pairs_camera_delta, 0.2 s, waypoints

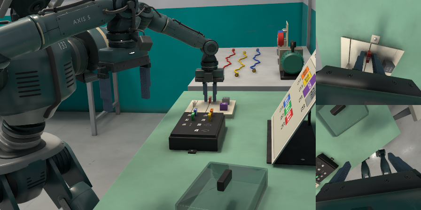R -68 -13 961, 6 96 27, -65 24 -72, 110. L 211 -27 1727, 5 96 27, 97 2 -26, 24. Base. Camera 486, -6 -96 -27

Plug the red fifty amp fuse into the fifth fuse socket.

L: position x=+0 y=+0 z=+0 rotation rx=+0.0 ry=-0.5 rz=-0.1 grip=-24 | base forward=+0 left=+0 turn_left=+0.0
